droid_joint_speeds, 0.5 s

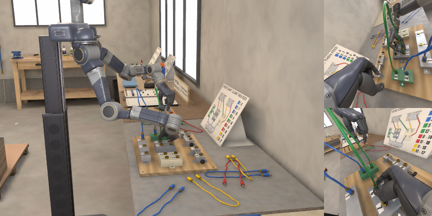R joints 40 33 -24 48 65 -100 -46, 436 -225 929, -53 54 -66, 75 66 -6, 1, tips 14 35 124, 17 58 126, 7 45 63, -10 43 56, -22 42 51. L joints 25 55 -79 88 56 -60 5, 484 -38 1034, -6 -5 -100, -59 81 -1, 14, tips 15 -26 124, 15 -67 125, 6 -43 74, -10 -40 66, -22 -39 59. Torso joints 741. Base. Camera 195 -1951 1524, 14 96 -25, 99 -14 -1

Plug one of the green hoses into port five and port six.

[0.08, -0.16, -0.04, 0.45, -0.15, 0.04, 0.06, 1.00, -0.008, -0.067, 0.032, -0.011, 0.074, 0.040, 0.000, 0.000, 0.000, 0.000, 0.000, 0.000, 0.000, 0.000, 0.000, 0.01, 0.00, 0.00, 0.01, -0.01, 0.00, 0.00, 0.86, 0.000, 0.000, 0.000, 0.000, 0.000, 0.000, 0.000, 0.000, 0.000, 0.000, 0.000, 0.000, 0.000, 0.000, 0.000, 0.000, 0.000, 0.000, 0.000]
